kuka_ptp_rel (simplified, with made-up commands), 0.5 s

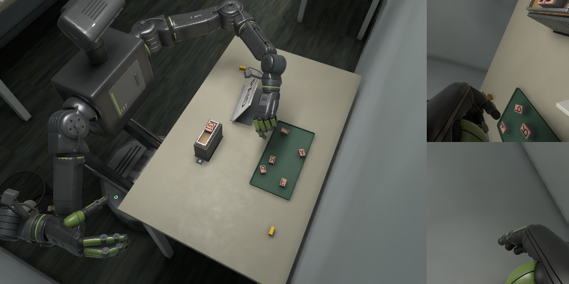R joints 33 49 47 114 -96 92 -116, 390 -413 368, 52 82 -24, 85 -49 17, 96, tips 15 -12 123, 21 106 124, 4 106 125, -13 107 122, -28 104 102. L joints 95 45 -92 85 123 -50 -77, 571 122 121, 44 -16 -88, 15 98 -10, 29, tips 15 -17 124, 15 -78 125, 7 -43 74, -10 -40 66, -22 -39 60. Torso joints 278. Base. Camera 715 -511 1079, -26 45 -85, 89 46 -3

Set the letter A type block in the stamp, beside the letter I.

R: PTP_REL {A1 0.15, A2 0.18, A3 -0.10, A4 -0.04, A5 0.06, A6 0.00, A7 0.14}
L: PTP_REL {A1 4.91, A2 -11.22, A3 -14.08, A4 -13.59, A5 -15.81, A6 10.40, A7 35.96}
SET_torso({t1 -1.0})
